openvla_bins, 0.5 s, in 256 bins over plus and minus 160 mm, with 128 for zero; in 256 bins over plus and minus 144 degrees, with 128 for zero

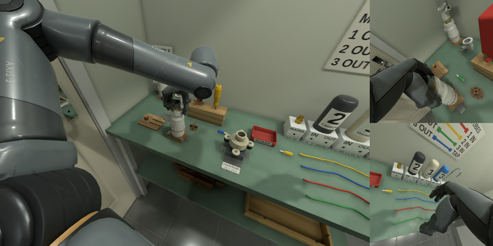R 442 81 287, 0 75 66, 85 -34 39, 74, tips 17 1 123, 28 92 125, 6 92 124, -13 40 67. L -31 -58 557, -2 75 66, 82 38 -42, 55, tips 17 -11 124, 27 -83 125, 6 -81 125, -13 -40 67. Base. Camera 484, 0 -75 -66

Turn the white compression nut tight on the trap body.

128 128 128 128 128 128 196 128 128 128 128 128 128 128 128 128 128 128 128 128 128 128 128 133 132 135 127 128 128 127 131 128 128 131 127 128 128 128 128 128 128
